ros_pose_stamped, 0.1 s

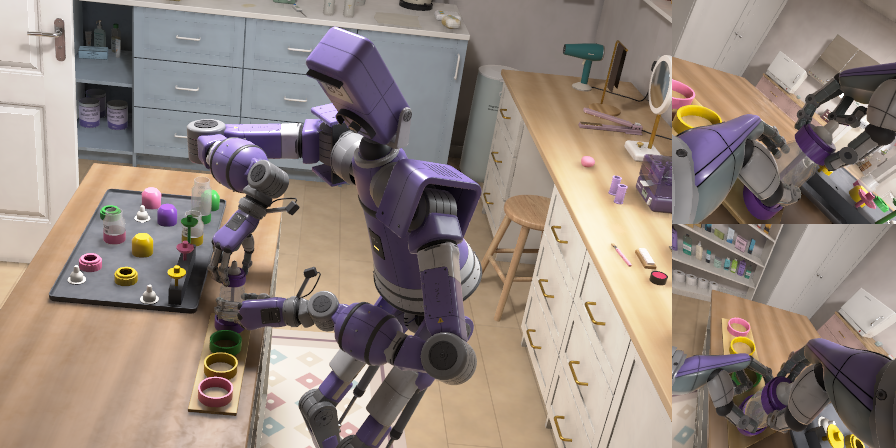R 406 -11 145, 0 1 -100, 95 30 0, 47, tips 15 13 124, 25 73 126, 7 75 125, -10 43 56. L 403 -6 79, 16 -94 -31, -99 -17 0, 49, tips 15 -15 125, 24 -79 125, 7 -79 125, -10 -41 57. Base. Camera 1128 1507 1155, -48 -75 -46, -86 49 10
right_pose: {position: {x: 0.4057, y: -0.0105, z: 0.1451}, orientation: {x: -0.591, y: -0.807, z: -0.003, w: 0.004}}
right_gripper: {position: 0.0466}
right_thumb: {thumb_x: 0.0147, thumb_y: 0.0127, thumb_z: 0.1244}
right_index: {index_x: 0.0246, index_y: 0.0735, index_z: 0.1256}
right_middle: {middle_x: 0.0067, middle_y: 0.0752, middle_z: 0.1247}
right_ring: {ring_x: -0.0102, ring_y: 0.0434, ring_z: 0.0560}
left_pose: {position: {x: 0.4027, y: -0.0059, z: 0.0794}, orientation: {x: 0.618, y: -0.521, z: 0.451, w: 0.378}}
left_gripper: {position: 0.0490}
left_thumb: {thumb_x: 0.0151, thumb_y: -0.0151, thumb_z: 0.1246}
left_index: {index_x: 0.0242, index_y: -0.0788, index_z: 0.1255}
left_middle: {middle_x: 0.0066, middle_y: -0.0793, middle_z: 0.1250}
left_ring: {ring_x: -0.0097, ring_y: -0.0415, ring_z: 0.0567}
base: {forward: 0.0000, left: 0.0000, turn_left: 0.000}

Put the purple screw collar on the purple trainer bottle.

right_pose: {position: {x: 0.4056, y: -0.0106, z: 0.1441}, orientation: {x: -0.746, y: -0.666, z: 0.000, w: 0.004}}
right_gripper: {position: 0.0316}
right_thumb: {thumb_x: 0.0168, thumb_y: 0.0369, thumb_z: 0.1205}
right_index: {index_x: 0.0226, index_y: 0.0615, index_z: 0.1227}
right_middle: {middle_x: 0.0064, middle_y: 0.0639, middle_z: 0.1216}
right_ring: {ring_x: -0.0102, ring_y: 0.0435, ring_z: 0.0559}
left_pose: {position: {x: 0.4030, y: -0.0053, z: 0.0794}, orientation: {x: 0.618, y: -0.521, z: 0.451, w: 0.378}}
left_gripper: {position: 0.0341}
left_thumb: {thumb_x: 0.0180, thumb_y: -0.0503, thumb_z: 0.1144}
left_index: {index_x: 0.0225, index_y: -0.0600, index_z: 0.1217}
left_middle: {middle_x: 0.0062, middle_y: -0.0603, middle_z: 0.1193}
left_ring: {ring_x: -0.0107, ring_y: -0.0423, ring_z: 0.0560}
base: {forward: 0.0000, left: 0.0002, turn_left: 0.000}
